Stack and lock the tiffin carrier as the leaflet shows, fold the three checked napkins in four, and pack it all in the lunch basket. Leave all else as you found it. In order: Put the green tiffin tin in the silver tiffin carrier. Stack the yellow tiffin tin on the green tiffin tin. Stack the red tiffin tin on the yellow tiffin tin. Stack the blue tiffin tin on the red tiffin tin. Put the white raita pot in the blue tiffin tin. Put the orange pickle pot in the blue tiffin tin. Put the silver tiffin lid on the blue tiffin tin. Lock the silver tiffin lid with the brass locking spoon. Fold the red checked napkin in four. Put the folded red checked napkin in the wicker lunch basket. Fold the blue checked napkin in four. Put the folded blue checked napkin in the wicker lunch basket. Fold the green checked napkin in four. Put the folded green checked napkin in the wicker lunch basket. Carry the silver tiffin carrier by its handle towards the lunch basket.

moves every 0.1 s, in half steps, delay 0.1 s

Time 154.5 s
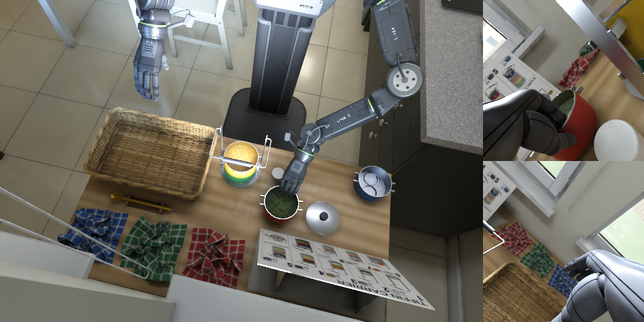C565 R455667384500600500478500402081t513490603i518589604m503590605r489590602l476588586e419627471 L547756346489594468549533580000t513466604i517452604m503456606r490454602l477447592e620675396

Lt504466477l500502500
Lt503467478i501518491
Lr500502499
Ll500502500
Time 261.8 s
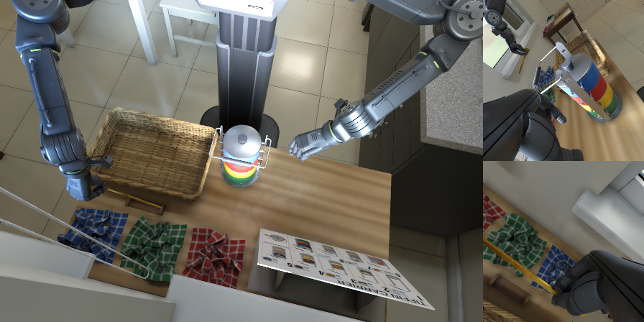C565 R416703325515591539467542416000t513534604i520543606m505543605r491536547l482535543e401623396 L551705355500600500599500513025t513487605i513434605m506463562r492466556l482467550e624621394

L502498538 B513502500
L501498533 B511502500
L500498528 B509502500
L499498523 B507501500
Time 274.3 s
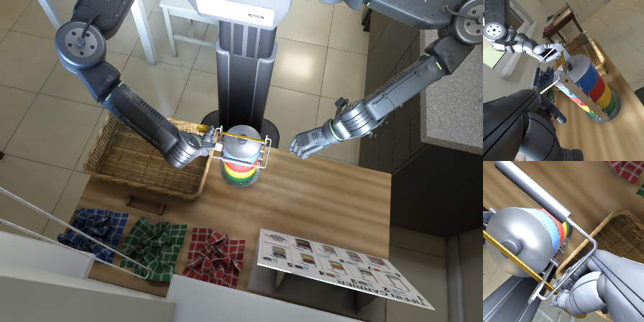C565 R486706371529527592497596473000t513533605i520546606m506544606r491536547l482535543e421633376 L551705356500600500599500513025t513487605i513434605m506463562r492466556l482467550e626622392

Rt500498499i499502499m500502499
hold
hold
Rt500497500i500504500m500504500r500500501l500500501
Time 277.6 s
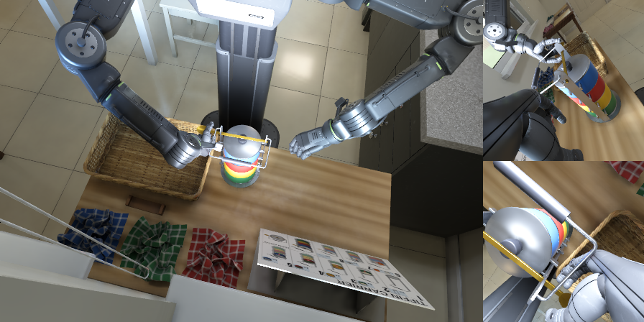C565 R486706371529527592497596473036t512516604i520564606m506564605r492534556l482533550e421633377 L551705356500600500599500513025t513487605i513434605m506463562r492466556l482467550e626622392

R449500514
R443498515e465488517
R442498516
R450498513
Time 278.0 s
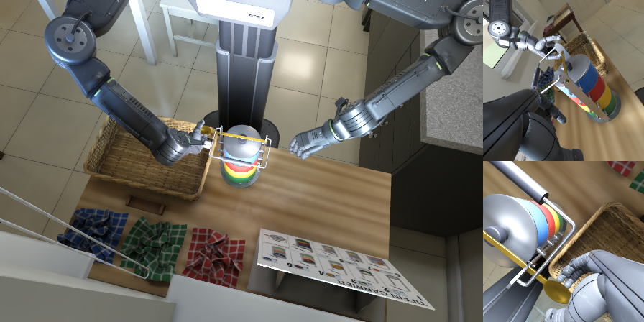C565 R478707372529527592497596473036t512515604i520564606m506564605r492534556l482533550e415632379 L551705356500600500599500513025t513487605i513434605m506463562r492466556l482467550e626622392

R460500510
R475500508
hold
hold
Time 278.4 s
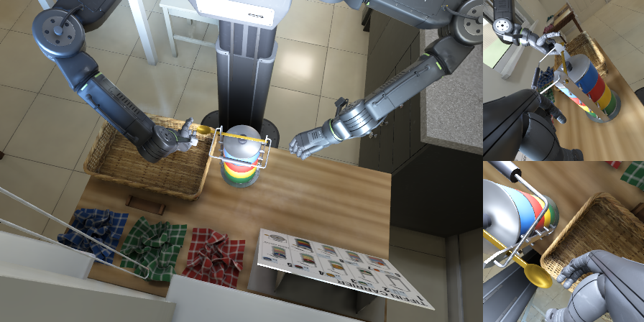C565 R471706374529527592497596473036t512515604i520564606m506564605r492534556l482533550e410630382 L551705356500600500599500513025t513487605i513434605m506463562r492466556l482467550e626621392

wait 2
Rt501501500i500499500m500499500
hold
Rt500502500i500498500
R500500503t500506499i500496499m500497499r500500499
Rt500502500i500497500m500497500r500500499
Rt500503500i500498500m500498500
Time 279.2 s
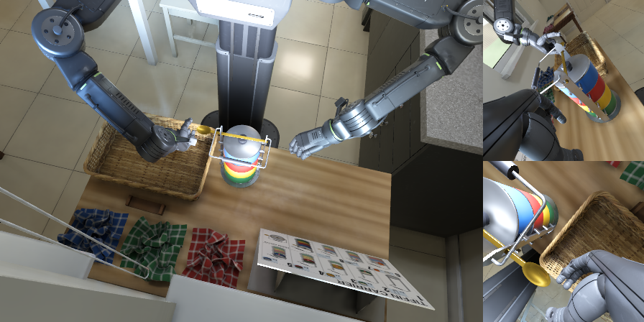C565 R470707374529527592497596473031t513518604i520561605m505562605r492534555l482533550e410630382 L551705356500600500599500513025t513487605i513434605m506463562r492466556l482467550e626621392

Rt500506499i500496499m500497499r500500498l501500499
Rt500499500i500499500m500499500r500500501l501500500
Rt500503500i500497500m500497500r500500501
Rt500498501i500500501m500499501
Rt500500501
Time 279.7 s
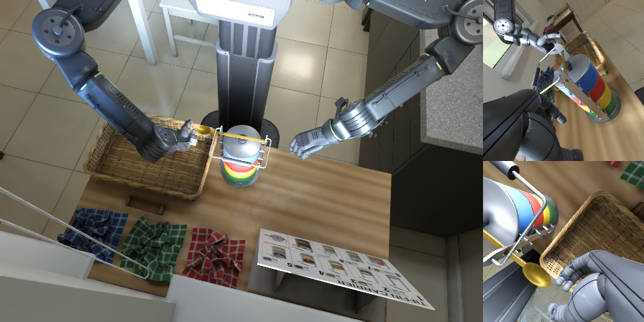C565 R471707374529527592497596473023t513522604i520557605m505558605r492534555l482533550e410630382 L551705356500600500599500513025t513487605i513434605m506463562r492466556l482467550e626621392

R500500503t500505499i500497499m500497499r500500499
Rt500502500i500498500m500499500r500500501
Rt500506499i500496499m500497499r500500499
Rt500500501i500499500m500499500r500500501
Rt500501500
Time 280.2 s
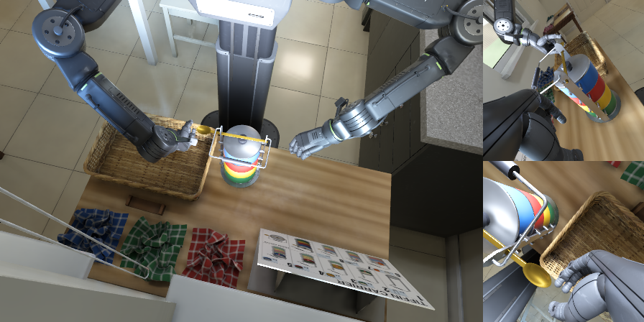C565 R471707374529527592497596473018t513525604i520555605m505556605r492534555l482533550e410631382 L551705356500600500599500513025t513487605i513434605m506463562r492466556l482467550e626621392

Rt500505499i499497500m500497500r500500499l500500499
Rt500501499i500501500m500501500r500501500l500499500
Rt500505499i500499500m500499500r500500499
R500500503t500499501i500499501m500499501r500500501l500500501
Rt500499500i500500501m500499500
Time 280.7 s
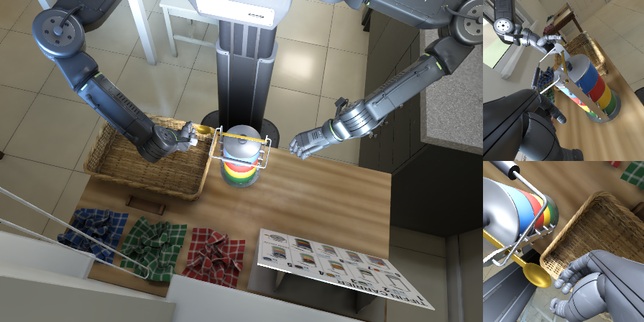C565 R471707374529527592497596473012t513529604i520553605m505554605r492534555l482532550e410631382 L551705356500600500599500513025t513487605i513434605m506463562r492466556l482467550e626621392

Rt500504499i500497499m500497499r500500499l500500499
Rt500502501i500495500m500495500r499500500l501500500
Rt500502501r500500501l501500500
Rt500498500i501500500m500501500r500500501l500500501
Rt500506499i500496499m500497499r500500499l500500499
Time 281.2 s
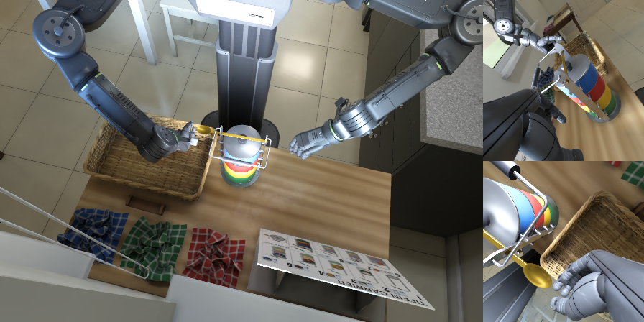C565 R471707374529527592497596473006t513530605i520549606m505550605r491534555l483533550e410631382 L551705356500600500599500513025t513487605i513434605m506463562r492466556l482467550e626621392

Rt500502500i500498500m500497500r500500499l499500500
R500500503t500503499i499497499m500498499l500500499
Rt500499500i500499500m500499500r500500501l500500501
R503500503
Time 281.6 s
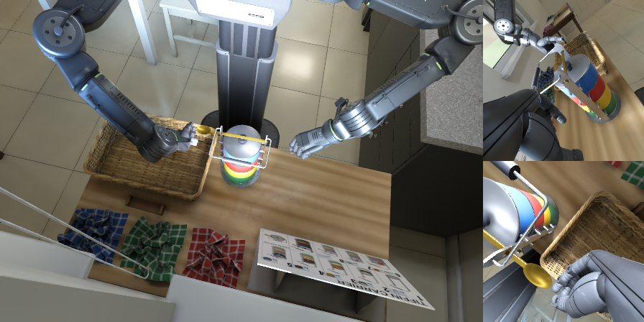C565 R471707374529527592497596473001t513533604i520546605m505547605r492534555l482533550e410631382 L551705356500600500599500513025t513487605i513434605m506463562r492466556l482467550e626621392

R507498501i500501501
R510498501
R513498500
R510500501
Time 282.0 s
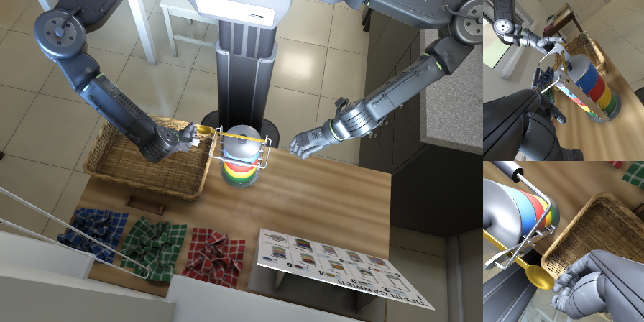C565 R472707374529527592497596473002t513532604i520547606m505547605r492534556l482533550e411631382 L551705356500600500599500513025t513487605i513434605m506463562r492466556l482467550e626621392

R507500501
R507500501
R507500501
R510498501
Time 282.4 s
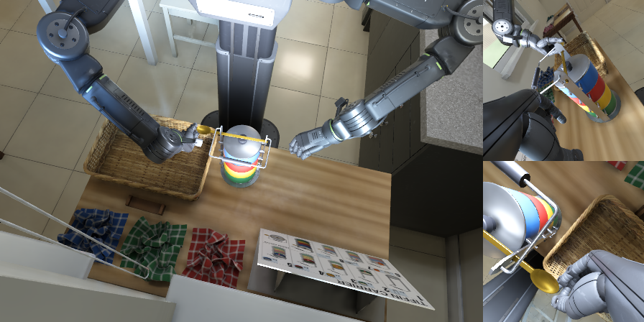C565 R474707374529527592497596473002t513532604i520547606m505547605r492534556l482533550e412631381 L551705356500600500599500513025t513487605i513434605m506463562r492466556l482467550e626621392

R510498501
R510498501
R510500501
R511500499
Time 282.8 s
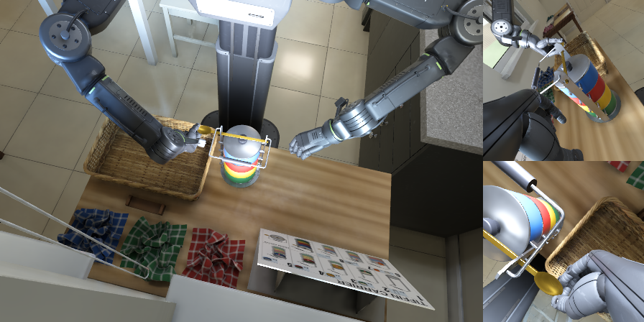C565 R476707373529527592497596473002t513532604i520547606m505547605r492534556l482533550e414632380 L551705356500600500599500513025t513487605i513434605m506463562r492466556l482467550e626621392

R511500499
R511498499
R510498501
R510498501
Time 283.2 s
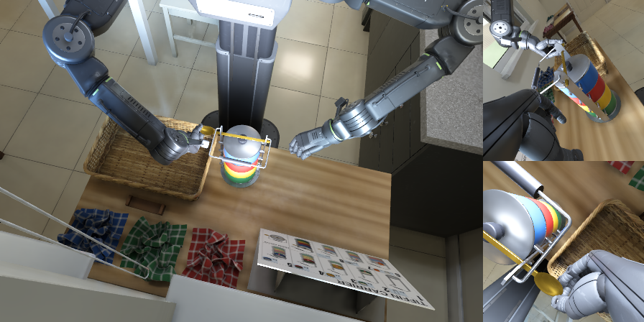C565 R478707373529527592497596473002t513532604i520547606m505547605r492534556l482533550e415632379 L551705356500600500599500513025t513487605i513434605m506463562r492466556l482467550e626621392

hold
R503500503
R500500503
hold
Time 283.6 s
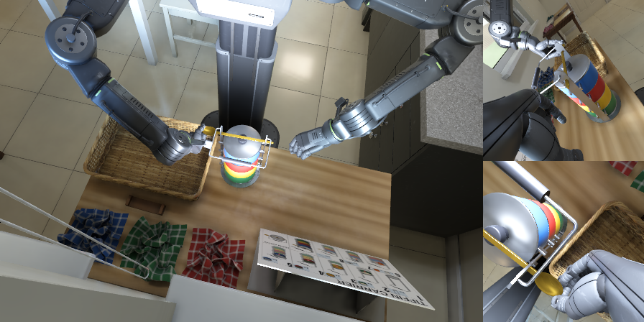C565 R480707373529527592497596473002t513532604i520547606m505547605r492534556l482533550e416632379 L551705356500600500599500513025t513487605i513434605m506463562r492466556l482467550e626621392

hold
R500498503t500500501
R502498501
R504498501
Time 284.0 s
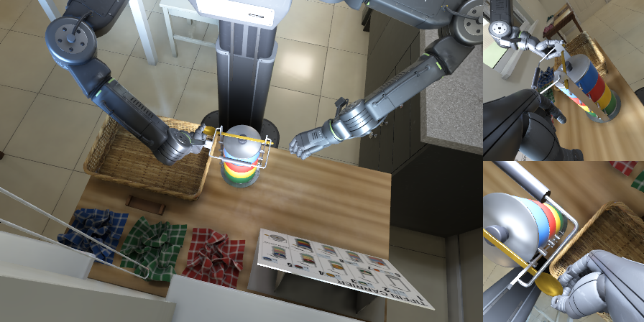C565 R480707373529527592497596473003t512532605i520547606m505547605r492534556l482533550e416632379 L551705356500600500599500513025t513487605i513434605m506463562r492466556l482467550e626621392

R507500501
R507500501
R510498501t500500499
R510498501
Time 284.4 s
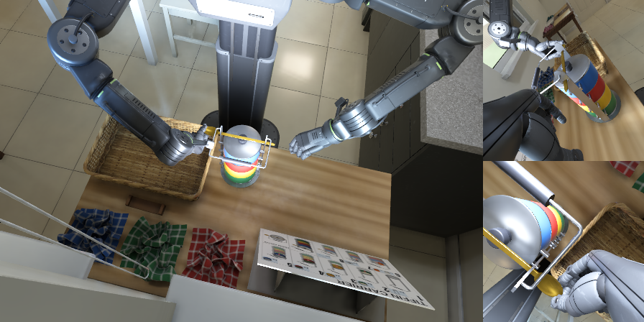C565 R481707372529527592497596473003t512531605i520547606m505547605r492534556l482533550e417633379 L551705356500600500599500513025t513487605i513434605m506463562r492466556l482467550e626621392

R507498501e512498492
R506500502
R504500501
hold
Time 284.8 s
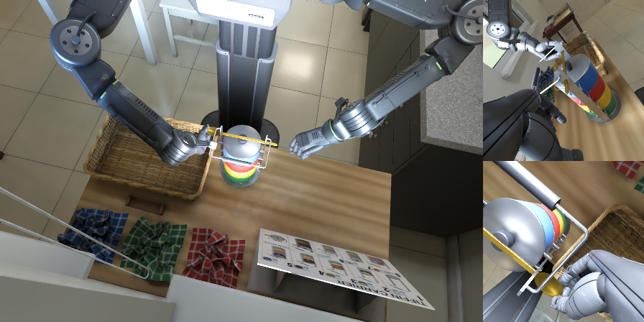C565 R483707372529527592497596473003t512532604i520547606m505547605r492534556l482533550e419632378 L551705356500600500599500513025t513487605i513434605m506463562r492466556l482467550e626622392

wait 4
R493498505t500499500i500501499m500501500 L500496497500498500500
R488498505t500497500i500503499m500503500 L501494490500496500500
R478498508t500495500i500505499m500505500 L502492486500494500500
R471496507497498500500t500497500i500503500m500503500 L503490484500492500500
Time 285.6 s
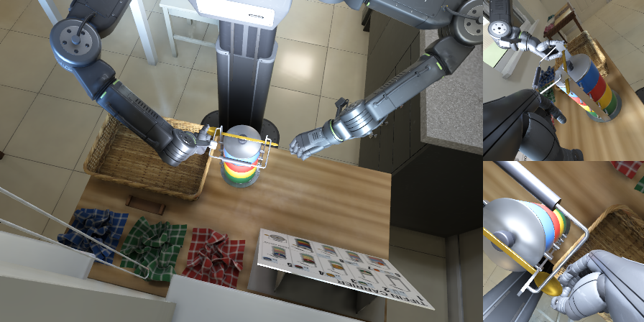C565 R482707372529527592497596473005t512530604i520548605m505548605r492534556l482533550e418632378 L552705355500600500599500514025t513487605i513434605m506463562r492466556l482467550e626622392

R467494501493496502500t500495500i500506500m500505500 L501488480500490500500
R465490494487492502500i500504500 L501488474500488500500
R466484484482486506500t500494500i500506500m500506500 L499488470498488499500
R467480477476480506500t500497500i500503500m500503500 L499488467498486499500
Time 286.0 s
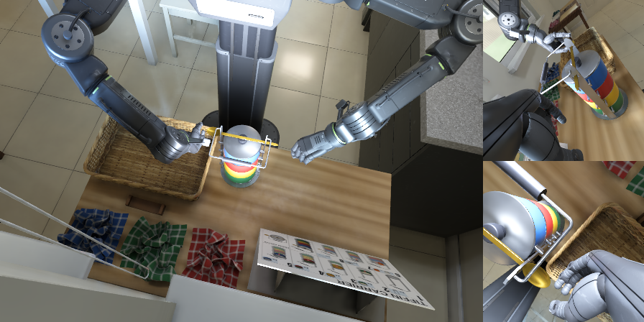C565 R477706372527531591496595469016t512525604i520554605m505554605r492534556l482533550e415630379 L552703352500600501598500519025t513487605i513434605m506463562r492466556l482467550e626621391

R468478473474478506500t500495500i500505500m500505500 L496488468498486499500
R469476471471478507500i500503500 L492490469499486502500
R470476470471478507500t500494500i500505500m500505500e497456497 L486492470499486502500
R470478470471478507500t500497500i500503500m500503500 L482496472500484500500
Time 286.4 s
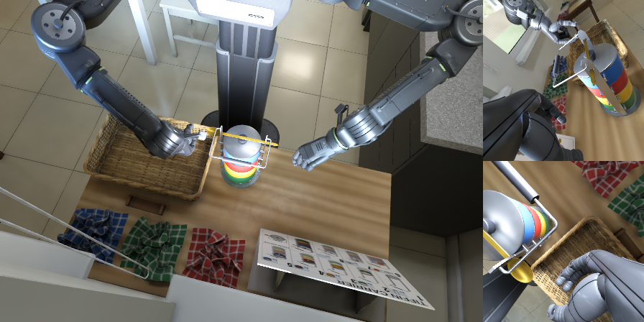C565 R471703367515545588497589455027t512520604i520559605m506559605r492534556l482533550e413624379 L552702345500600500596500527025t513487605i513434605m506463562r492466556l482467550e625621389

R473482470471478507500t501495500i500505500m500505500 L481496473500484500500
R477484468471478507500t501497500i500503500m500503500 L478496473500486500500
R482486469471480504500t500496500i500504500m500504500 L478496473498486499500
R485488469469482500500 L475498474498486499500
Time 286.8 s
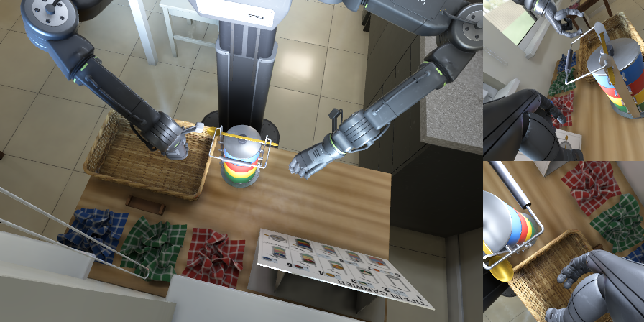C565 R466701361501560580501580440037t513515604i520564605m506564605r492534556l482533550e412617379 L549701340500600501593500536025t513487605i513434605m506463562r492466556l482467550e623621385

R488492471467484496500t500497500 L474498472497484500500
R489494473465486494500i500502500m500502500 L474498472499484502500
R492496472465488492500 L472498474499486502500
R495496472465488492500t500498500e485486511 L474498472500486500500
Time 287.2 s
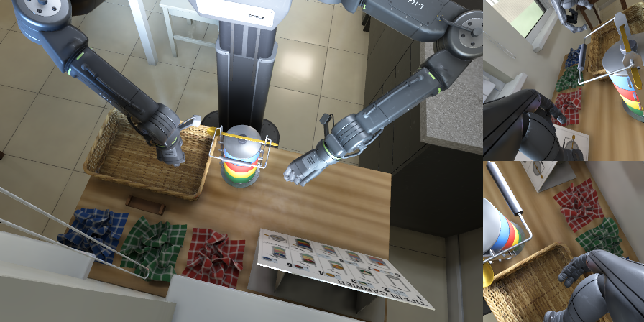C565 R464699355495575566509567426042t513512604i520567605m506567605r492534556l482533550e410614381 L545701335500600500590500544025t513487605i513434605m506463562r492466556l482467550e620621380

R497498469465488492500 L474498472498486499500
R499498467467488493500t500498500i500501500m500501500 L474498472498486499500
R499500467467488493500 L474498472500484500500
R499500470467486493500i500502500m500502500 L474498472500484500500
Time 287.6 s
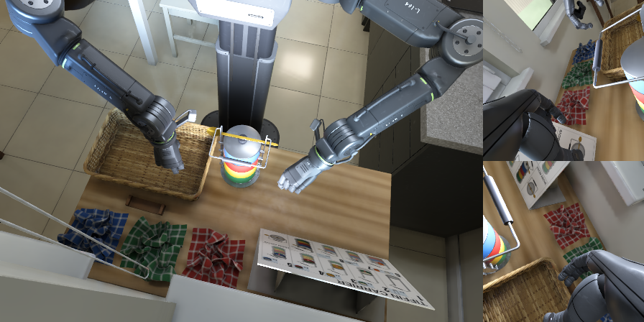C565 R464700348494587549517550415045t512510604i520568605m506568605r492534556l482533550e407612383 L540701330500600500586500552025t513487605i513434605m506463562r492466556l482467550e616622375

R499500470464486493500t500499500 L474498472499486502500
R497502469464488493500t500499500 L474498472497486500500
R497502469465488492500t500499500 L475498474498486499500
R497502469465488492500t500498500i500502500m500501500 L478498476500486500500
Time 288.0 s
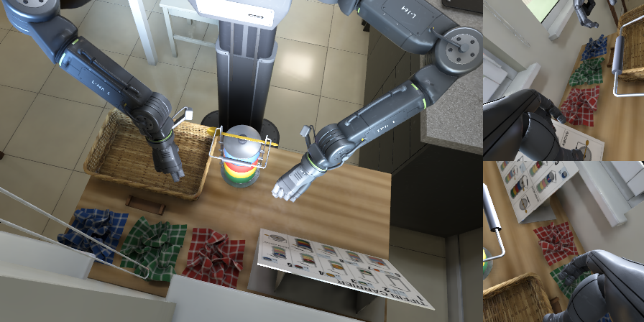C565 R464700342495595530526530408048t512509604i520570605m506570605r492534556l482533550e404613385 L536701324500600500581500559025t513487605i513434605m506463562r492466556l482467550e613624371

R497502469465486492500 L480498480500488500500
R499502470467486493500m500502500 L484498484
R499500476471490494500 L485498487497492500500
R499500483478492495500 L489498488
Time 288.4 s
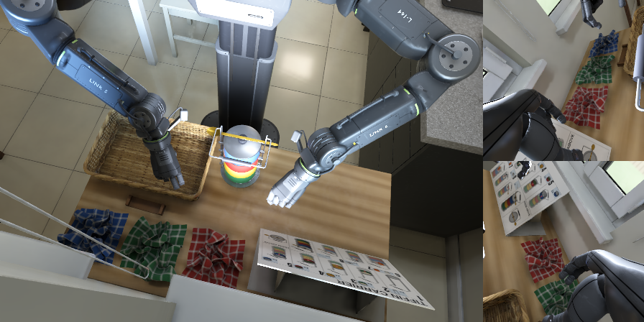C565 R463701335498599510535510407051t512507604i520571605m506571605r492534556l482533550e401617388 L532701320500600501576500565025t513487605i513434605m506463562r492466556l482467550e609625368

R498500490487496497500 L491498492500494500500
hold
hold
hold
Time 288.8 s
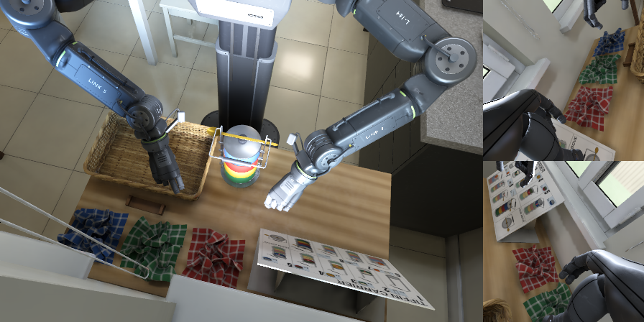C565 R463701332500600500538500408052t512507604i520571605m506572605r492534556l482533550e399620390 L531701318500600500574500567025t513487605i513434605m506463562r492466556l482467550e608626366

hold
R500502503 L500502503
R500514503e504510495 L500514503e497512497
R500530503e504526495 L500530503e497528497
R500548503e503544497 L500548503e495544496
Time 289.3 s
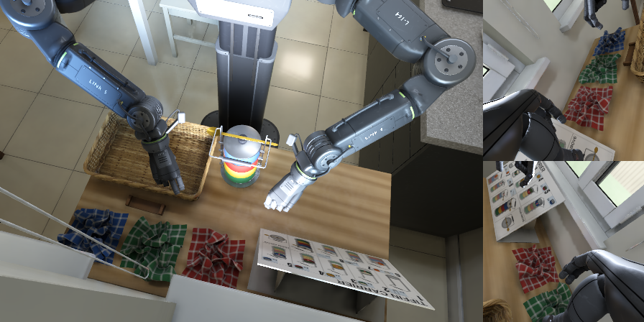C565 R463702332500600500538500408052t512507604i520571605m506572605r492534556l482533550e399621390 L531703318500600500574500567025t513487605i513434605m506463562r492466556l482467550e608626366

R500556503e503554497 L499556502e495552496
R499556502e501556498 L499556502e495554496
R499554502e501556498 L499554502e497554497
R499550502e501552498 L499550504e498552499
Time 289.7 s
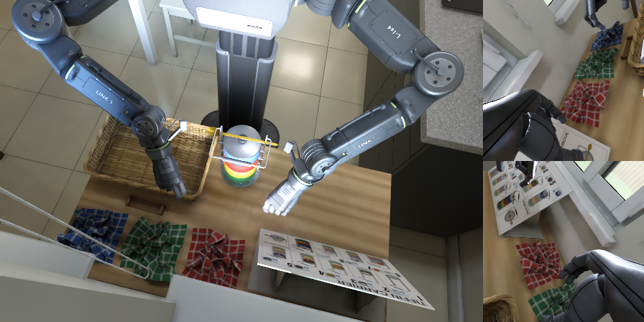C565 R463713332500600500538500408052t512507604i520571605m506572605r492534556l482533550e399632390 L531714318500600500574500567025t513487605i513434605m506463562r492466556l482467550e607637366

R500550503e501552498 L499548504e498552499
R500548503e501550498 L500548503e498550499
R500548503e501548498 L499548502e498550499
R499546502e501546498 L499546502e497546497
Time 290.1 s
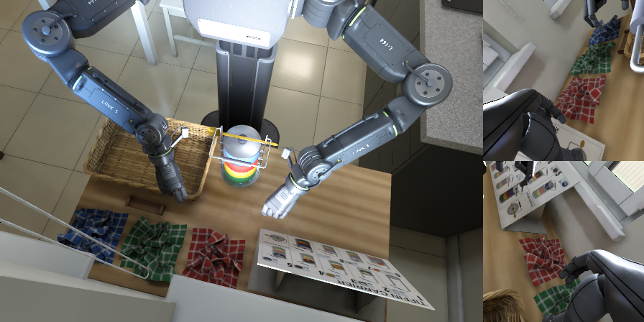C565 R464721332500600500538500408052t512507604i520571605m506572605r492534556l482533550e399638390 L531721318500600500574500567025t513487605i513434605m506463562r492466556l482467550e607643366

R499538502e500540500 L499536502e498542499
R499522502e500528500 L500522503e501530498
R500508503e501514498 L500508503
Re501506498
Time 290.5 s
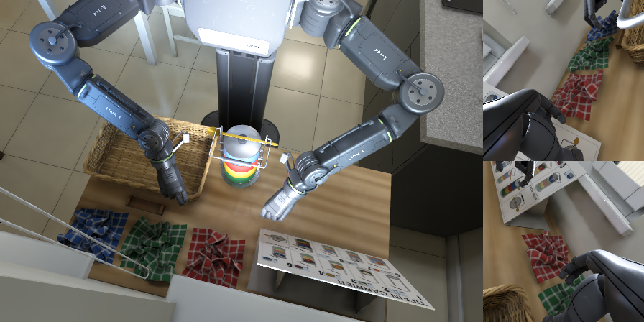C565 R463727332500600500538500407052t512507604i520571605m506572605r492534556l482533550e399645390 L531727318500600500574500567025t513487605i513434605m506463562r492466556l482467550e608651366

hold
hold
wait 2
Lt500502500i500498500m500500502
Lt499508501i502491501m499498515
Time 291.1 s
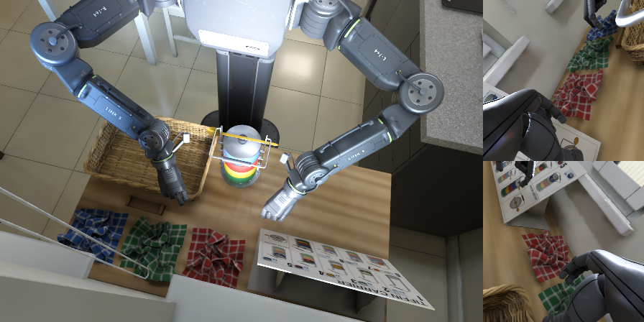C565 R464727332500600500538500408052t512507604i520571605m506572605r492534556l482533550e399646390 L531727318500600500574500567025t513487605i513434605m506463562r492466556l482467550e608651366

Lt500516500i504483500m498486532
Lt500520499i505482499m499459539
Lt500516498i505489499m501450526
Li504493498m502467509
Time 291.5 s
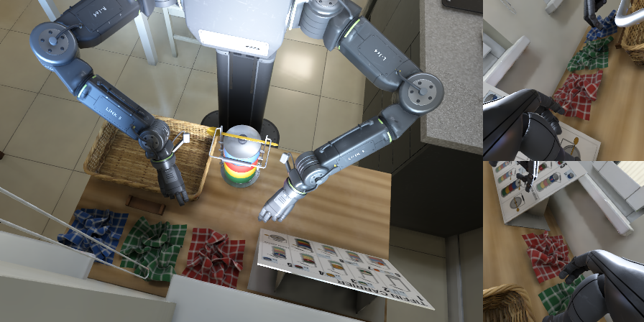C565 R464727332500600500538500408052t512507604i520571605m506572605r492534556l482533550e399646390 L531727318500600500574500567065t513505605i517415605m504438602r492466556l482467550e608651366

Li502497499m501482500
hold
Rt500501500i500499500m500498500 L499498502t500499500i500503501m500499500
R498500493 L495490490i500505501
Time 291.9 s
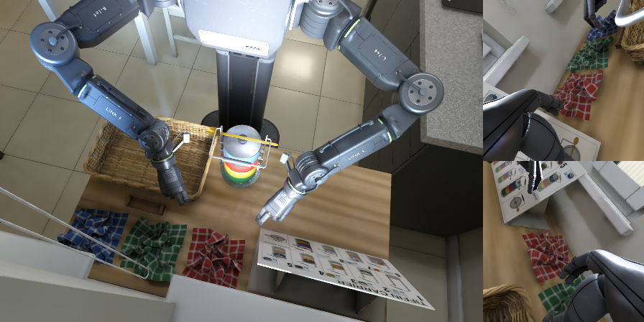C565 R464727332500600500538500408052t512507604i520571605m506572605r492534556l482533550e399646390 L531727318500600500574500567080t512510603i520411604m505411605r492466556l482467550e608651366

R497502479498502499500t500503500i500497500 L491478477497502500500t500490503i500509502m500508501r500500499l500500499
R496504465498504499500t500503500 L481464455t500493501i500505500m500503500r500499500l500500501
R495508454498506499500t500508500i500496500m500497500r500500498l501500498 L471454439t500491501i500506500m500507500r500499500l500500501
R495512446500506500500t500503500r500500499l501500500e532500472 L460462442498492496500t500491500i500508500m500510500
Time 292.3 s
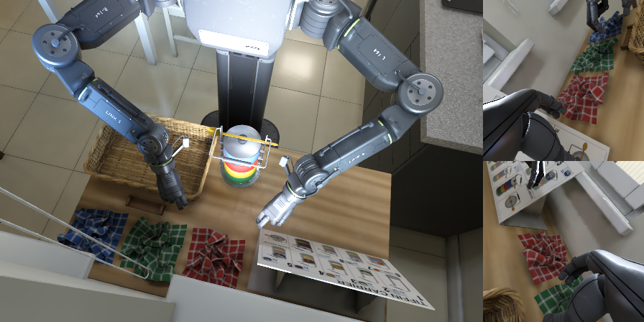C565 R463728328500600500537500407047t513510604i520569605m506570605r492534556l482533550e400646388 L529723313500600499574500567071t513502605i520420606m505417606r492466555l482467550e606650364

R499516442499506502500t500503500m500499500e541502467 L451480456495482493500t500497500i500502500m500503500l500500499
R504524449t500499500m500499500r500500501 L444500474492472491500t500502500m500501500r500501500l500501500
R511532462497504500500t500501500 L439512482489466491500t500498500i500504500m500504500
R517544477t500505500i500498500m500497500r500500499l500500499 L439522488489464491500t500491500i500510500m500510500
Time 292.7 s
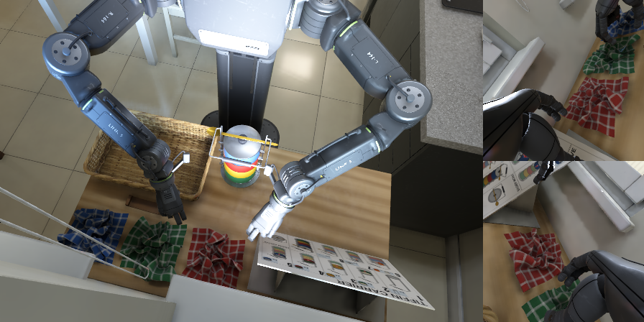C565 R463731318500600500534500406041t513513604i520566605m506568605r492534555l483533550e406647383 L521721305504600498567499575063t513499605i520423606m505423606r492466556l482467550e598648358

R519546484t500503500i500497500r500501500l499500500 L439526488489464491500i500511500m500511500
R523546488i500496500m500496500r500501500l499500500 L447536489491470492500t500492500i500504500m500505500l500499500
R523548491t500502500i500499500m500499500r500500501l501500500 L455550491492476494500t500493500i500505500m500505500
R524550494500500500500t500499500l501500500 L471566494t500500499i500503499m500502499
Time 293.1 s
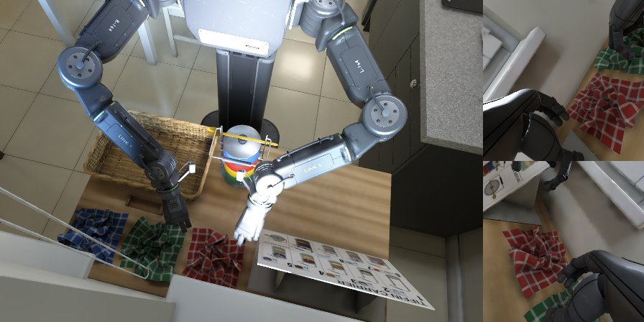C565 R467739315500600500533500406035t513516604i520563605m506564605r492534555l482533550e412653381 L511726302510599494550500586043t513489605i520433606m505433606r492467556l482467550e586654352

R524550494t501500500 L484578497i500501500e460544495
R524548494t500504499i500497500m500497500r500500499l500500499 L494584498498498499500t500497500i500504500m500504500e464546499
R524546494t500503500l500501500 L497586500t500495500i500504500e465548502
R522544495i500496500m500496500l500500501 L497586500i500505500m500504500e466550506
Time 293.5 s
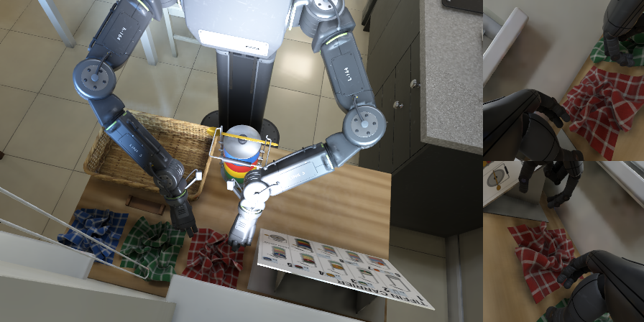C565 R471748313500600500533500406031t513519604i520562605m506563605r492534555l482533550e418661379 L508740301512599494547500588036t513487605i520438605m505437605r492467556l482467550e578662351

R519542496t500501500i500500501m500499500l500500501 L497586500t500495500i500504500m500504500e467552508
R518534497t500499500r500500501 L497574500t500495500e467548508
R515528497t500501500i500501500 L500560500m500502500e474538509
R510518501t500505499i500497499m500497499r500500499l500500499 L500536500t500499500e482524506
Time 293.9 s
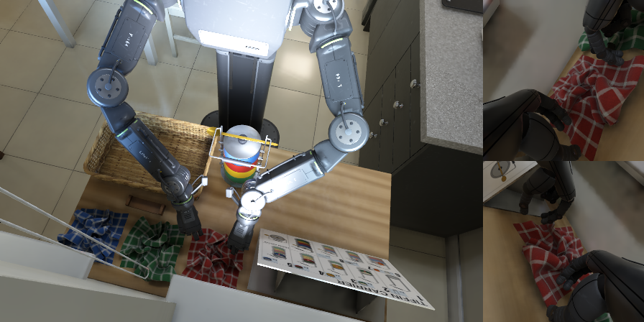C565 R474755312500600500533500406029t513519604i520561606m506561605r492534555l482533550e423667378 L508754300512599494547500588026t513481605i520442605m505442605r492467556l482467550e572670352

Rt500501501i500497500m500498501r500499500 Lt500499500e492510504
Rt500502500i500497500m500499500r500500499 L500504503
Rt500498501i500500501m500500501r500500501
hold
Rt500497500i500501500l500500501
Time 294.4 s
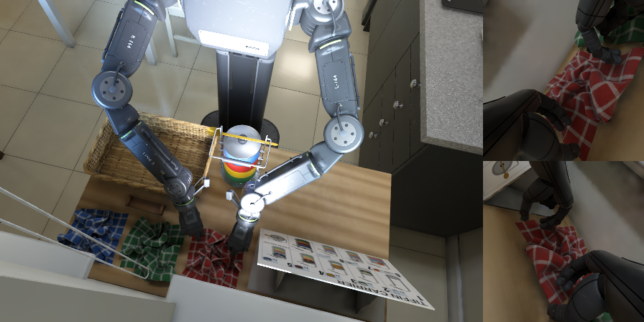C565 R475757312500600500533500406026t513521605i520559606m506559605r492534556l482533550e425669378 L508757300512599493547500588024t513479605i520443605m505442605r492467556l482467550e571673352

R500504500 L500504503
R500512500t500499500 L500512503
R500518500t500499500i500502500m500501500 L500518503
R500522500t500499500 L500520500
R502518501 L500518500
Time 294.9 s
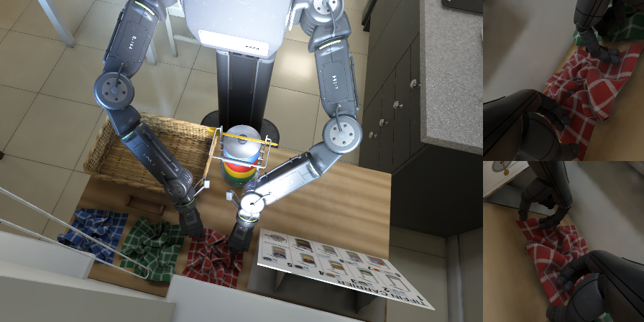C565 R475760311500600500533500406028t513519605i520560606m506560606r492534556l482533550e427671378 L508760300512599493547500588024t513479605i520443605m505442605r492467556l482467550e570675353

R502514501e509520505 L500514503
R500510503 L500512503
R500510503 L500510503
R499506502
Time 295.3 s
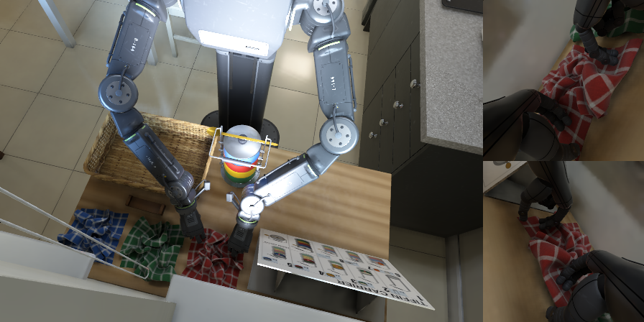C565 R475762311500600500533500406030t513518605i520561606m506560606r492534556l482533550e428673379 L508762300512599493547500588024t513479605i520443605m505442605r492467556l482467550e569676353

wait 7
Rm500501500
hold
R500500503 L499500502
R500502503 L499502502
